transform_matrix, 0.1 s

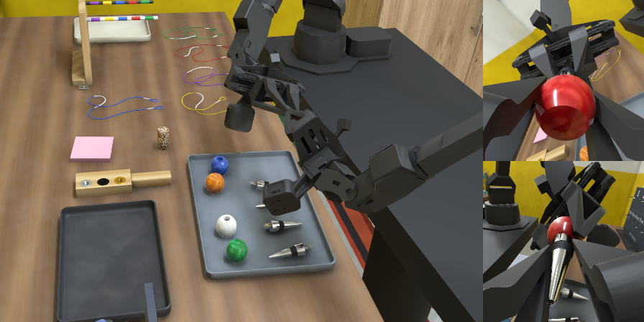R 345 24 191, -9 99 -5, 92 10 37, 17. L 348 51 190, 10 -99 -1, -52 -4 -86, 29. Camera 699 801 694, -27 -77 -58, -95 30 6
right matrix: -0.375 0.922 -0.090 0.345 0.009 0.101 0.995 0.024 0.927 0.373 -0.047 0.191; gripper: 0.017
left matrix: -0.851 -0.516 0.101 0.348 -0.093 -0.041 -0.995 0.051 0.517 -0.856 -0.014 0.190; gripper: 0.029

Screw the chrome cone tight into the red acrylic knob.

right matrix: 0.051 0.994 -0.099 0.343 0.057 0.096 0.994 0.024 0.997 -0.056 -0.051 0.190; gripper: 0.013
left matrix: -0.990 -0.101 0.099 0.347 -0.099 -0.007 -0.995 0.051 0.101 -0.995 -0.003 0.192; gripper: 0.026
